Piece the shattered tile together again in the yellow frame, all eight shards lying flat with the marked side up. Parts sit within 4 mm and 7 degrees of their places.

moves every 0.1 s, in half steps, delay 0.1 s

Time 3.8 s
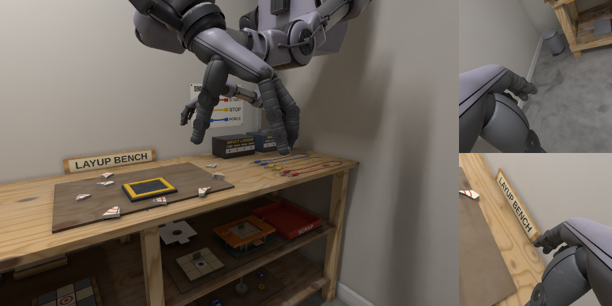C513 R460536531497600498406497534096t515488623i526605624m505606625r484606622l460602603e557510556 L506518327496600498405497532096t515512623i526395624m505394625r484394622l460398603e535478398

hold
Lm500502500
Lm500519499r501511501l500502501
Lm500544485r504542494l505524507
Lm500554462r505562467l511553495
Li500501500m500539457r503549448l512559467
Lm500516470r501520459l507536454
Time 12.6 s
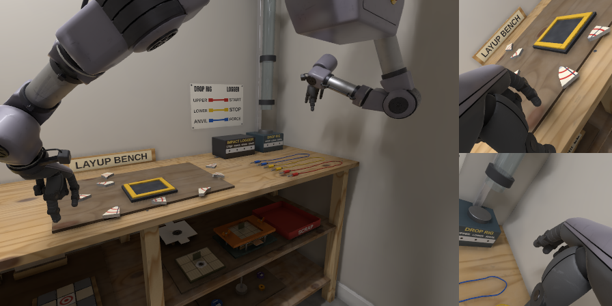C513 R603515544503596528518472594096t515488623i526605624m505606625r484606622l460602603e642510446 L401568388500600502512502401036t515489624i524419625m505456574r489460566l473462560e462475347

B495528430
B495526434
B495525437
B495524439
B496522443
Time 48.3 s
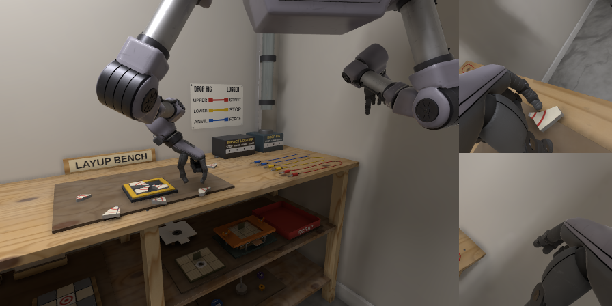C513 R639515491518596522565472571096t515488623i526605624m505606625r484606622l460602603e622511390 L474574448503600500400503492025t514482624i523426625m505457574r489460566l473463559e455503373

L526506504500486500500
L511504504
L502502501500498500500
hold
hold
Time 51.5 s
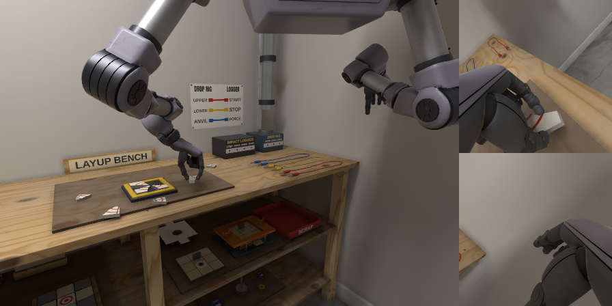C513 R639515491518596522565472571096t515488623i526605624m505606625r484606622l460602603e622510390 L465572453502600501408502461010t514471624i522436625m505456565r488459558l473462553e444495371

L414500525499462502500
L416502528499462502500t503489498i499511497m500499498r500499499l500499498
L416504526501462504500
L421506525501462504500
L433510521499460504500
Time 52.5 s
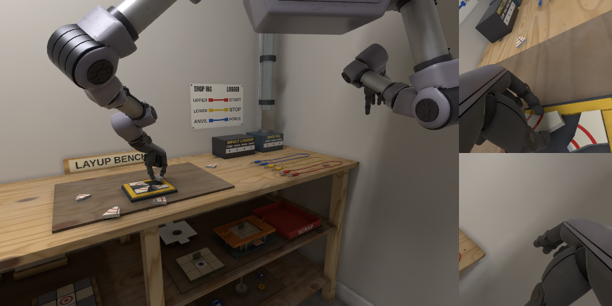C513 R639515491518596522565472571096t515488623i526605624m505606625r484606622l460602603e622510390 L435575463497600498461497408011t515472624i522436626m505455563r488458556l472461551e436488371

L503500499504424501500
L503502499502412501500
L504502499503406503500
L502500501503404505500
L502500501503402503500
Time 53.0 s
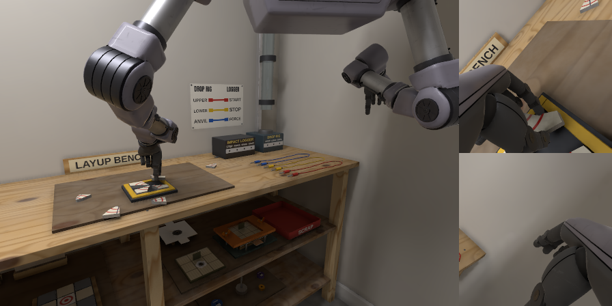C513 R639515491518596522565472571096t515488623i526605624m505606625r484606622l460602603e622511390 L435575462498600498541499409011t515472624i522436626m505455563r488458556l472461551e458500365

L502500501503402503500
L502500501501404504500
L500500500501400503500
L500500500501402503500
L502500501501404503500
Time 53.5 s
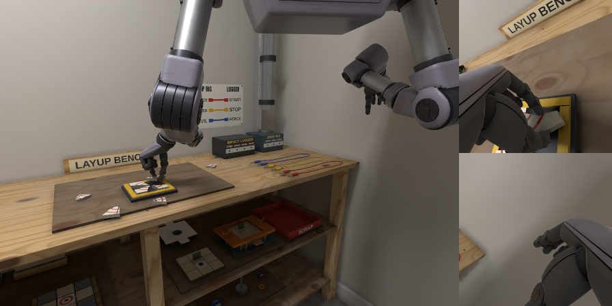C513 R639515491518596522565472571096t515488623i526605624m505606625r484606622l460602603e622511390 L435575462498600499597502478011t515472624i522436626m505455563r488458556l472461551e478512379

L502498501501404503500
L502498501499404502500
L502498501497420501500
L502498501497436501500
L501498498498466499500
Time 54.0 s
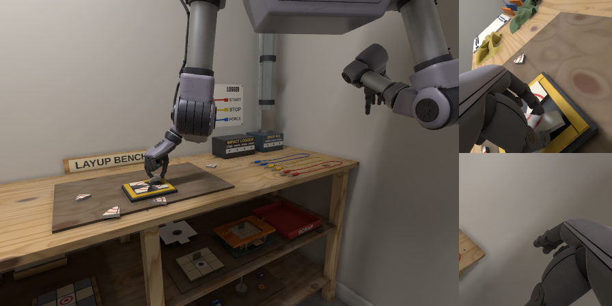C513 R639515491518596522565472571096t515488623i526605624m505606625r484606622l460602603e622510390 L435575463497600499585503553011t515472624i522436626m505455563r488458556l472461551e481516399

L501500498500488500500
hold
L502500501498500499500
hold
hold
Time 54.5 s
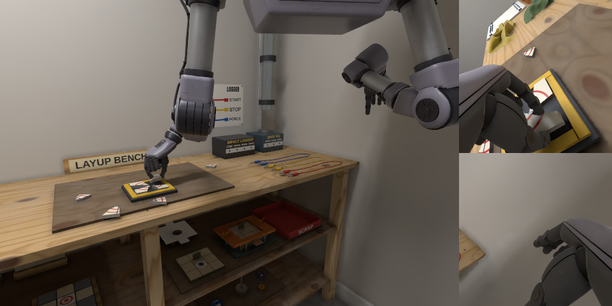C513 R639515491518596522565472571096t515488623i526605624m505606625r484606622l460602603e622510390 L435575463497600499582503557011t515472624i522436626m505455563r488458556l472461551e481516400

hold
L500504500501498498500
L500508500501496496500
L498510499499496496500
L498510499500496494500t503489497r500499499l500499500
L499510502504496493500
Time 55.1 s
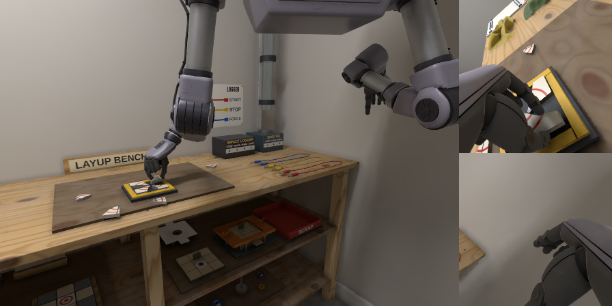C513 R639515491518596522565472571096t515488623i526605624m505606625r484606622l460602603e622510390 L435577463500600499580501560011t515472624i522436626m505455563r488458556l472461551e480516401

L499508502507498492500
L499506502
L499504502
L501502504
L499500504
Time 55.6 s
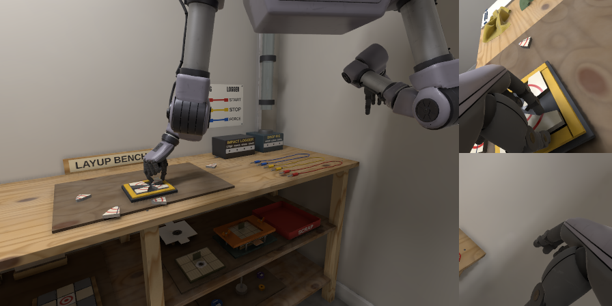C513 R639515491518596522565472571096t515488623i526605624m505606625r484606622l460602603e622510390 L435579463505600502579495561011t515471624i522436626m505455563r488457555l472460551e478516401

hold
hold
hold
Lt501494499i499506499
L501500498t499500500i500501500
Lt500501500i500499500
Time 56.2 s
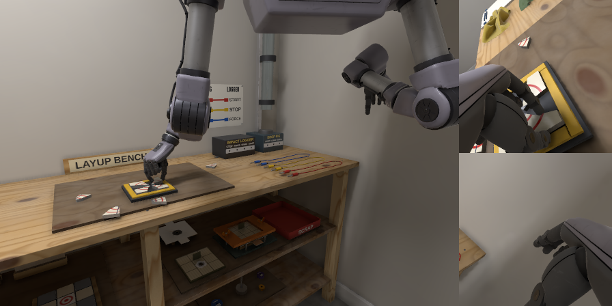C513 R639515491518596522565472571096t515488623i526605624m505606625r484606622l460602603e622510390 L435579464505600502579495561012t515472624i522435626m505455563r488457555l472460551e478516401

hold
Lt501501500i500499500
L502498501
L500492500t500505500i500495500m500500501r500500501
L498486499t500508500i501492500m500501505r500502505l500501504
